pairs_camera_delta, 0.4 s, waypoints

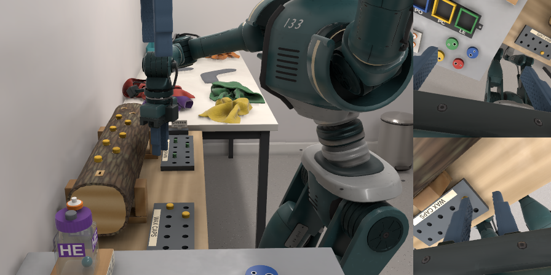R -116 26 1184, -1 94 34, 38 -31 87, 28. L -66 -128 620, 0 94 34, -24 -33 91, 110. Base. Camera 571, 0 -94 -34

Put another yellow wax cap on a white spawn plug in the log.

R: position x=+61 y=+108 z=-71 rotation rx=-0.2 ry=+0.0 rz=-0.1 | L: position x=+0 y=+0 z=+0 | base forward=+0 left=+0 turn_left=+0.0
